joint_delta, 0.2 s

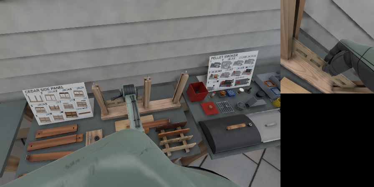R joints -75 19 84 3 -67 -3, 213 614 876, -3 -1 -100, 21 98 -2, 4, tips 20 42 149, 27 64 150, 5 64 149, -16 62 146. Torso joints 725. Base. Head 63 54. Camera 64 66 1696, 27 53 -81, 89 -45 0

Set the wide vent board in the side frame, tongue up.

R500495427502582496496t501511497i500491497m500499500r501498499 B500500500 E500500
